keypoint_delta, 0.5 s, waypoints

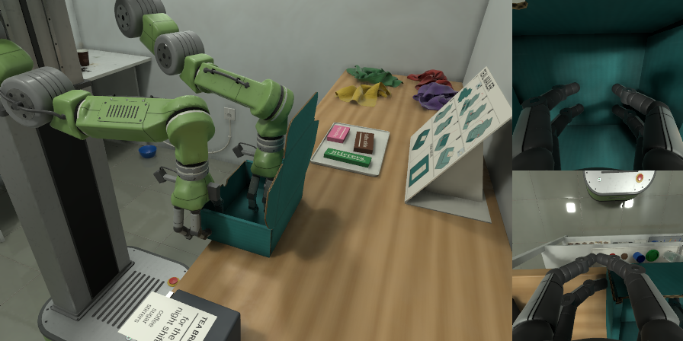R -112 494 569, 0 100 0, 39 0 92, 0, tips 19 -8 146, 18 5 147, -18 51 148, -18 8 136. L 39 500 695, 1 100 -1, 43 0 90, 46, tips 18 28 145, 18 -34 145, -18 -29 145, -18 31 145. Base. Camera 1317, 1 51 86, 100 -2 0

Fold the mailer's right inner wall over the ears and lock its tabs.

R504500499497500496501500505t500503499i500495498m500497500r500504497 L497520505499499507496500498t500504501i500501502m500497502r500502501 B500500500
